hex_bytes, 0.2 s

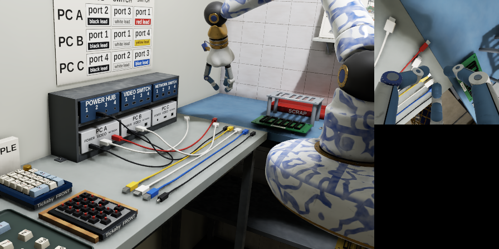R 137 239 1262, 20 93 32, 98 -20 -3, 28, tips 0 -22 146, 19 11 147, -19 11 147. Base. Camera 383, 2 29 96, 100 -6 0

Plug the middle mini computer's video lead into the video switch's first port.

7C47E98147F58487B6CD1800800800800800800800800800800800800
